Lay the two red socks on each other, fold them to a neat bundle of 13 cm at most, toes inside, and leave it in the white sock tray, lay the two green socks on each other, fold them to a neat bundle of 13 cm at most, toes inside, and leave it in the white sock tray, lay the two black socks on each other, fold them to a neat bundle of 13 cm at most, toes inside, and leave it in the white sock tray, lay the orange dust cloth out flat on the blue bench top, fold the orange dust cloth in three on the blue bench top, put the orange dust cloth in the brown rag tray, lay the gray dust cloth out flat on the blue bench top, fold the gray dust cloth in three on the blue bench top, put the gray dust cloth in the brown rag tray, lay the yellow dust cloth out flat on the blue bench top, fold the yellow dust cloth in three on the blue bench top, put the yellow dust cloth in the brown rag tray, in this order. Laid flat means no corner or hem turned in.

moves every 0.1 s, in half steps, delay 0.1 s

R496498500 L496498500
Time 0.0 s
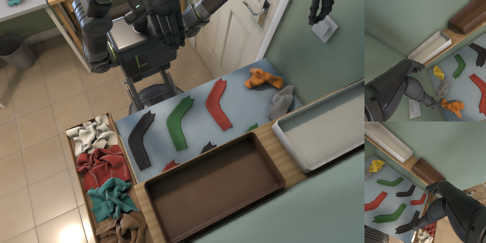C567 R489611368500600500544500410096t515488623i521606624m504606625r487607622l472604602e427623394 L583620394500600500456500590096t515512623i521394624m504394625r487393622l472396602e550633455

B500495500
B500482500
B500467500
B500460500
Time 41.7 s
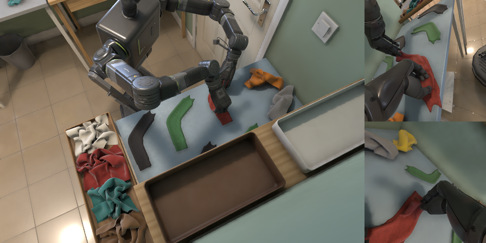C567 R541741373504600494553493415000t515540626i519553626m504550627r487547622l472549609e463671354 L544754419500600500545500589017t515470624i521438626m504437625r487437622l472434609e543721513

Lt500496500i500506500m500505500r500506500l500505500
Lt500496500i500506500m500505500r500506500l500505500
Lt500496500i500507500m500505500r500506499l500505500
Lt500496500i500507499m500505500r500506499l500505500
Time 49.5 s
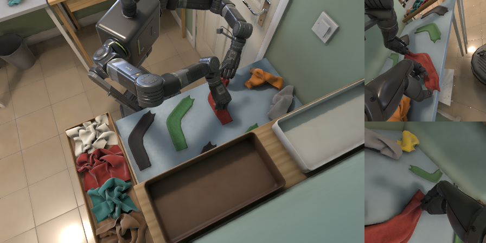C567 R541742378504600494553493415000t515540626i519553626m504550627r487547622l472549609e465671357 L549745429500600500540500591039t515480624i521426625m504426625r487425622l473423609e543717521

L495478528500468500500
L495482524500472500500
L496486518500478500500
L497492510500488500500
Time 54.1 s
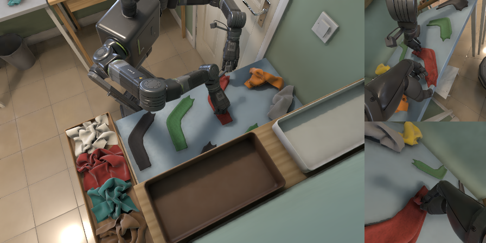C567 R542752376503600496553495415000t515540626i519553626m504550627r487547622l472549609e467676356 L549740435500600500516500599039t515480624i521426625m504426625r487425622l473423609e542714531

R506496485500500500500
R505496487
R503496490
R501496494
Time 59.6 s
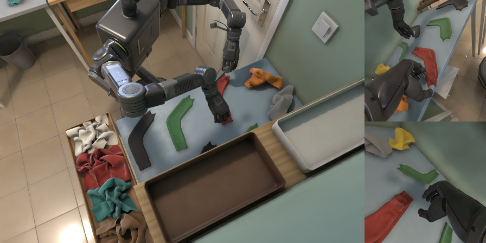C567 R535735363500600500559500419030t515524624i521570625m504569625r488570622l473572609e451669347 L549740435500600500516500599039t515480624i521426625m504426625r487425622l473423609e542714531

R478492463500494500500 L500510486496520502500t500499500m500502500l500501500
R472492459500492500500 L500512482494524501500t501496500
R472490457500492500500e456498479 L500514484494526501500t500501500
R472490459500494500500 L500516486494526501500t500501500
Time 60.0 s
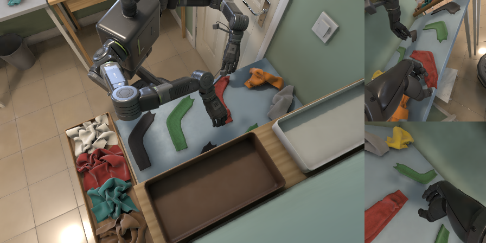C567 R531734356500600500562500422030t515524624i521570625m504569625r488570622l473572609e443670342 L549742432499600496530504595034t515477624i521428625m504428625r487427622l473425609e542717527

R474490461500494500500 L499518488496522502500e502506478
R476494463 L499518488496516502500
R478496465500496500500 L499516490498512500500
R477496469 L499518492
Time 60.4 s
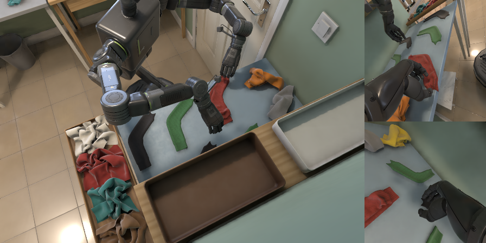C567 R527733349500600500565500424030t515524624i521570625m504569625r488570622l473572609e437670339 L549746429497600494542506590035t515478624i521428625m504428625r487427622l473425609e543719524

R479496474 L499518494500504500500
R480496478 L498520496
R482498480 L498520496
R482498480 L498520498
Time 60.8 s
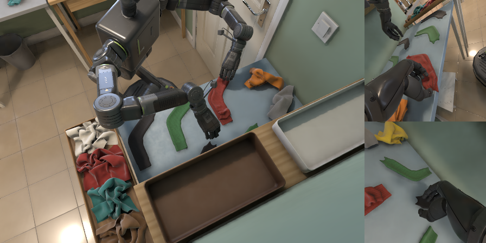C567 R523732342500600500566500425030t515524624i521570625m504569625r488570622l473572609e431672337 L549750428497600494545507589035t515478624i521428625m504428625r487427622l473425609e542721522

R486498482 L498518498
R487496487 L498516500
R491496491 L498512500
R492498495 L498510500
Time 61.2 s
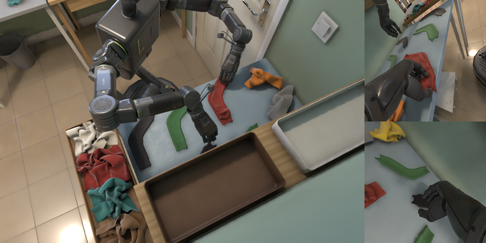C567 R520732339500600500566500425030t515524624i521570625m504569625r488570622l473572609e427673336 L549754427497600494545507589035t515478624i521428625m504428625r487427622l473425609e542723522

R494498497
hold
Li500499500
hold
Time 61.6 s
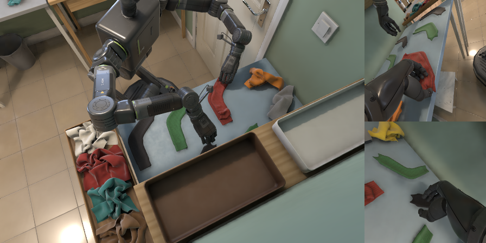C567 R519732338500600500566500425030t515524624i521570625m504569625r488570622l473572609e427673335 L549755427497600494545507589035t515478624i521428625m504428625r487427622l473425609e542723522

hold
Lm500499500
hold
R500498502 L500500504
Li499500500
hold
Li499500500
Li500500501
Lt500501501
L498500500t500496500i500505500m500505500r500505500l500504500
L498500498i500507499
L496500496t500495500i500507500m500505500r500505500l500504500
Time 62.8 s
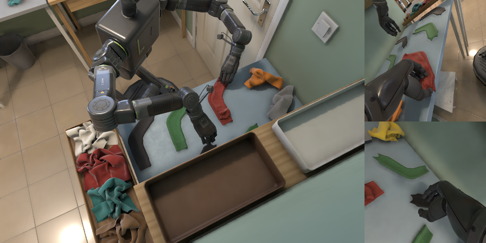C567 R519732338500600500566500425030t515524624i521570625m504569625r488570622l473572609e427673336 L549755427497600494545507589035t515478625i521428626m504428625r487428622l473425609e542723522

L496500496t500495500i500505500m500505500r500505500l500505500
L496500496t500496500i500505500m500505500r500505500l500505500
L496500496t500495500i500506500m500505500r500505500l500505500
L496500496t500495500i500506500m500505500r500505500l500505500
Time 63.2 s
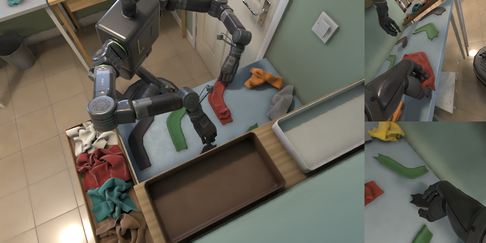C567 R519732338500600500566500425030t515524624i521570625m504569625r488570622l473572609e427673336 L548755426497600494545507589022t515473625i521436626m504435625r487435622l472432609e542723521

L496500496t500495500i500506500m500505500r500505500l500506500
L496500496t500495500i500507500m500505500r500505500l500506500
L496500496t500495500i500507500m500505500r500506500l500506500
L496500498t500495500i500507499m500505500r500506500l500506500
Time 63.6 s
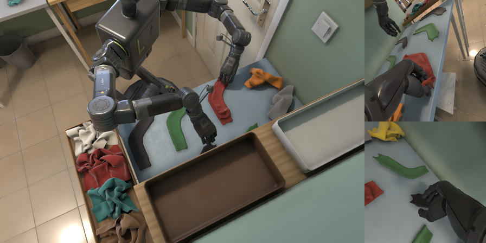C567 R519732338500600500566500425030t515524624i521570625m504569625r488570622l473572609e427673336 L548755425497600494545507589011t515467625i521442626m504441625r487441622l472439610e542723520

L496502498t500495500i500508499m500505500r500506500l500506500
L496502498t500494499i500507498m500505500r500506500l500506500
Lt500493499i500507498m500505500r500506500l500506500
Lt500497499i500502499m500505500l501505500
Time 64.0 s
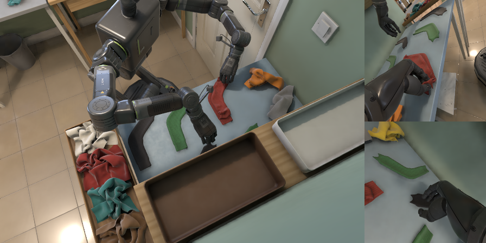C567 R519732338500600500566500425030t515524624i521570625m504569625r488570622l473572609e427673336 L547755424497600494545507589002t515465625i521448626m504446625r487448622l472446610e542723519

Lm500506500
Lt501490498i500504499m500502499
Lt502479493i499510496m501503497
Lt504468487i498516493m501506496
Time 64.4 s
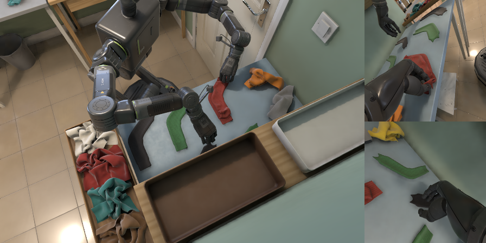C567 R519732338500600500566500425030t515524624i521570625m504569625r488570622l473572609e427673336 L547755424497600494545507589000t515464625i521448626m504450626r487453622l473451610e542723519

Lt504466484i498519492m501508496
hold
hold
hold
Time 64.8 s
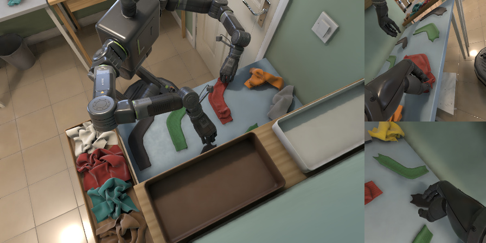C567 R519732338500600500566500425030t515524624i521570625m504569625r488570622l473572609e427673336 L547755424497600494545507589000t515462625i520448626m504450625r487453622l473451610e542723519

hold
L498494502
L496488500502500498500t504466485m500508496
L494480495504498498500
L493474491506498497500i499520492
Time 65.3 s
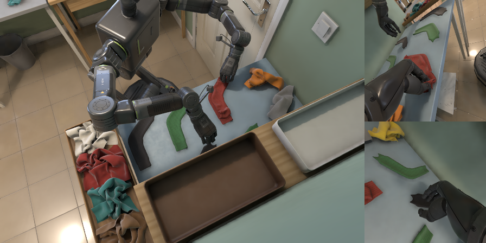C567 R520732338500600500566500425030t515524624i521570625m504569625r488570622l473572609e427673336 L547754424498600494545506589000t515462625i520448626m504450625r487453622l473451610e542723519

L493472489508498497500t504466484m502508496
L493472489509498495500m502508496
L491476487511496495500
L490478485511494495500
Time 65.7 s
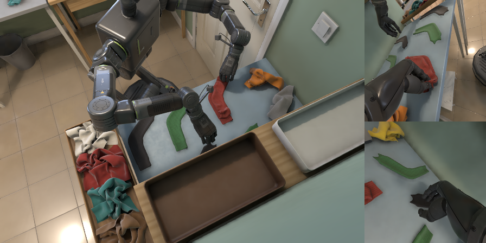C567 R519732338500600500566500425030t515524624i521570625m504569625r488570622l473572609e427673336 L546749421500600500544500590000t517461625i523448626m505451625r487453622l473451610e544718514

L490480483513492493500
L488480481513492493500
L488482479513492493500
L488486481511494495500
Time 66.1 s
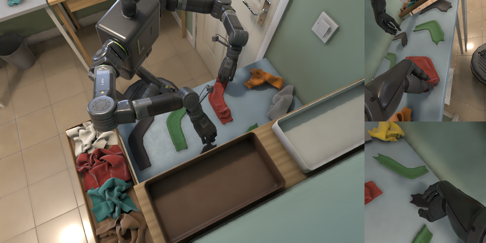C567 R519732338500600500566500425030t515524624i521570625m504569625r488570622l473572609e427673336 L544746418504600508539491591000t517461625i523448626m505451625r487453622l473451610e545715509

L492488485511494495500
L491492489508496497500
R500496504 Le501486486
hold
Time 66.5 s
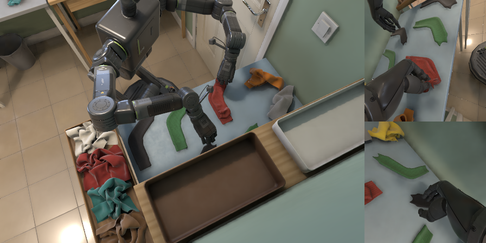C567 R519732338500600500566500425030t515524624i521570625m504569625r488570622l473572609e427673336 L543744415506599516535483592000t517461625i523448626m505451625r487453622l473451610e545712503

hold
hold
hold
hold
L497496494504496498500
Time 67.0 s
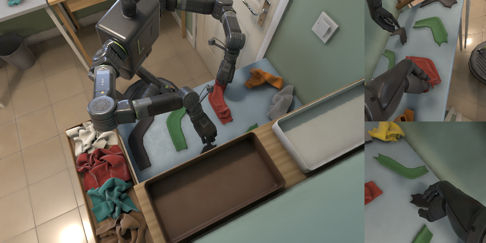C567 R520732338500600500566500425030t515524624i521570625m504569625r488570622l473572609e427673336 L542744415506598516535483592000t517461625i523448626m505451625r487453622l473451610e545710503

L494494485511492495500
L489492475517490494500
L487494468521488492500
L488496464523486492500
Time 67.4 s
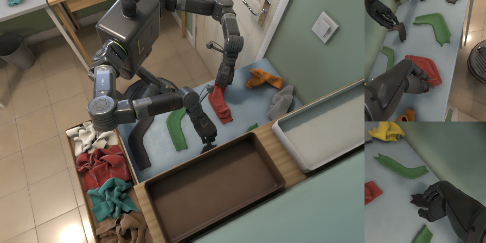C567 R520732338500600500566500425030t515524624i521570625m504569625r488570622l473572609e427673336 L541743411508597524530474592000t517461625i523448626m505451625r487453622l473451610e545708497

L490498465523486492500
L491502467521486494500
L493506467521486494500
L497512470521486496500
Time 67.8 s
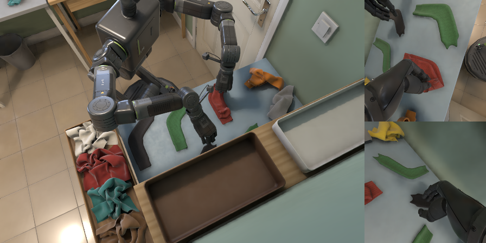C567 R519732338500600500566500425030t515524624i521570625m504569625r488570622l473572609e427673336 L540743404509590542518457589000t517461625i523448626m505451625r487453622l473451610e541702481

L497516470519486496500
L497520472517488496500
L497522474514488498500i496520491
L498520480510490497500e476494457
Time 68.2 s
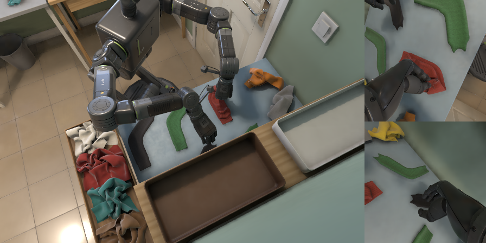C567 R519732338500600500566500425030t515524624i521570625m504569625r488570622l473572609e427673336 L539747398506584554509446584000t517461625i523448626m505451625r487453622l473451610e535701469

L498520484506492499500e481492468
L499516488504494498500e484492476
L499510492e488494483
L498504496
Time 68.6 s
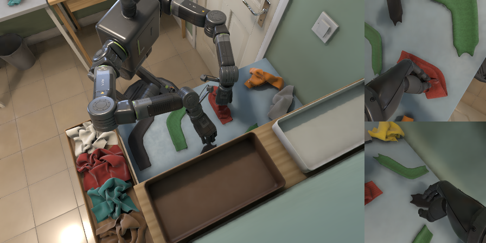C567 R520732338500600500566500425030t515524624i521570625m504569625r488570622l473572609e427673336 L539751395504582557505443582000t517461625i523448626m505451625r487453622l473451610e532700464

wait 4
L500498504
hold
hold
hold
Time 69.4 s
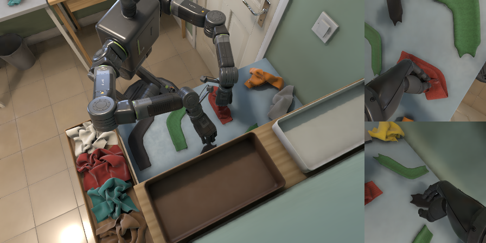C567 R520732338500600500566500425030t515524624i521570625m504569625r488570622l473572609e427673336 L539751395504582557505443582000t517461625i523448626m505451625r487453622l473451610e532700464

Lt502470486i497518492m500506496r500499500l499499500
Lt500485494i498505498m499497499r500493500l498493500
Lt499504498i499492499m499487501r500485500l499487500
Lt499511499i501489499m500489500r500484500l500486500
Lt499514499i500487499m500486500
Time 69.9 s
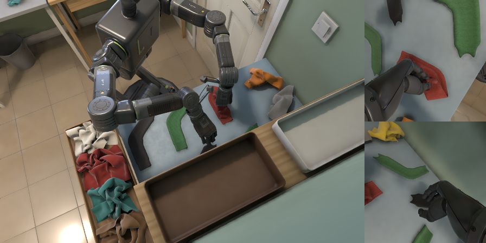C567 R520732338500600500566500425030t515524624i521570625m504569625r488570622l473572609e427673336 L539751395504582557505443582007t515463624i521441626m504441625r487440622l472440610e532700464

Lt500510500i500492499m500493500r500494500l501493500
Lt500503501i500498500
Lt500500501
hold
Lt500499500
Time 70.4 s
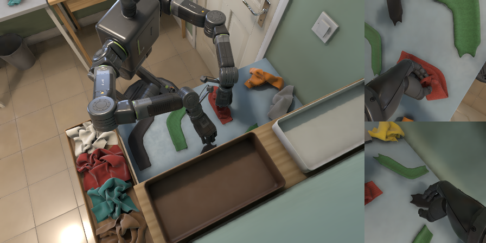C567 R520732338500600500566500425030t515524624i521570625m504569625r488570622l473572609e427673336 L539751395504582557505443582022t515472624i521435626m504434625r487434622l472433610e532700464

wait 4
L498492500
L498484496498500500500
L499474494492500501500
L498470496488500501500
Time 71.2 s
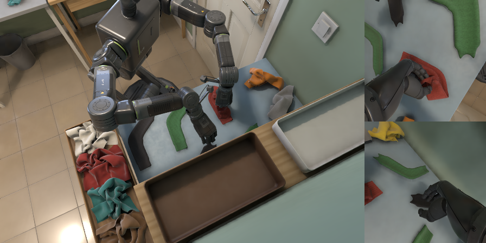C567 R519732338500600500566500425030t515524624i521570625m504569625r488570622l473572609e427673336 L539749393504583555506444583022t515472624i521435626m504434625r487434622l472433610e532699464

L500466502486500500500
L499464508482502502500
L502460520475504503500
L505458533470506503500
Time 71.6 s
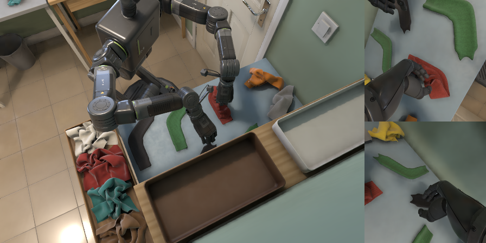C567 R519732338500600500566500425030t515524624i521570625m504569625r488570622l473572609e427673336 L539742394504589545507455589022t515472624i521435626m504434625r487434622l472433610e536698471

L509458545466508502500
L510460553465510504500e537510603
L510466559467512505500
L512472562471510505500
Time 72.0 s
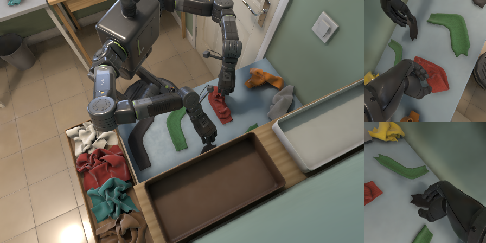C567 R520732338500600500566500425030t515524624i521570625m504569625r488570622l473572609e427673336 L541735403504597522514477596022t515472624i521435626m504434625r487434622l472433610e544699491

L513480566475510505500
L518482572477508506500
L520486575481508506500
L520488573485508504500
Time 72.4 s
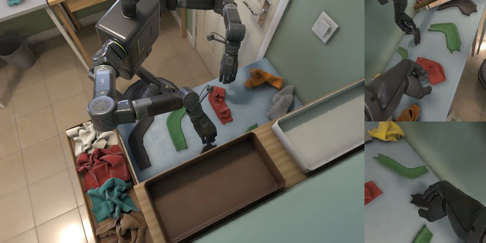C567 R519732338500600500566500425030t515524624i521570625m504569625r488570622l473572609e427673336 L544732414502600507520492598022t515472624i521435626m504434625r487434622l472433610e546703505

L516492560490506503500
L511494545492504503500
L505498525
L501498510
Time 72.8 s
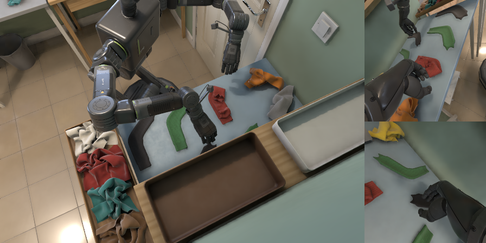C567 R520732339500600500566500425030t515524624i521570625m504569625r488570622l473572609e427673336 L547731424500600500523500597022t515472624i521435626m504434625r487434622l472433610e545707519

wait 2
R498498502
L498498498t500503500i500497500m500498500r500497500l500497500
R494498497 L498498480500492500500t500505500i500495500m500495500r500495500l500494500e504490482
R491498493 L499498456500484500500
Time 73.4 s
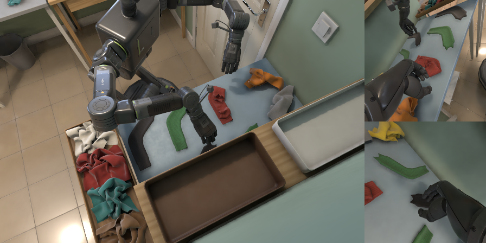C567 R519732338500600500566500425030t515524624i521570625m504569625r488570622l473572609e427673335 L547731424500600500523500597025t515473624i521433626m504433625r487433622l472431610e545707519

R485498488 L498500429500476498500
R481496486 L497502413500470498500
R480498484 L496504407500468498500
R480498484 L495508411500468500500
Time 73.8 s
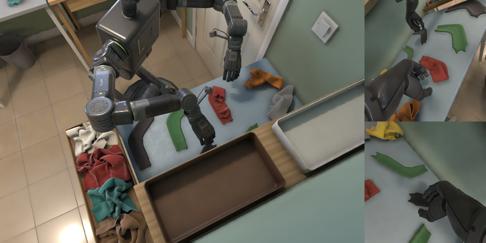C567 R517732336500600500566500425030t515524624i521570625m504569625r488570622l473572609e423674334 L547732410500600501506499600032t515476624i521430626m504429625r487429622l472427610e546705506

R481498486 L497510417500470500500
R483496488 L498510421500470500500
R485496488 L500512426502474498500e484486424
R485496488 L500514430502476498500e482488428
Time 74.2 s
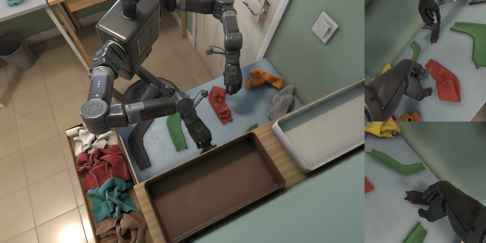C567 R513732333500600500566500425030t515524624i521570625m504569625r488570622l473572609e419675334 L546734393499600502486498599032t515476624i521430626m504429625r487429622l472427610e544703490

R485496490 L499514436500478498500e481492434
R485498492 L498516439500480500500
R487496493 L500516446500482500500
R487496493 L502518448502484500500
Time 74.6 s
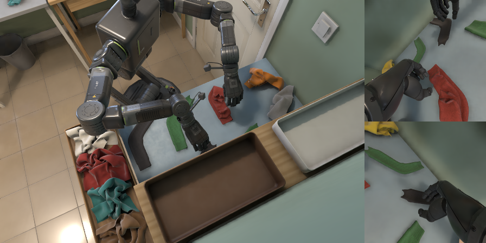C567 R511732330500600500566500425030t515524624i521570625m504569625r488570622l473572609e417676333 L546737381499600503473497596032t515476624i521430626m504429625r487429622l472427610e541702481

R487498493 L501524452502486500500
R487498493 L501528454502486500500
R488498495 L500532460502488500500
R490496497e492496501 L500532466502490500500e473498455
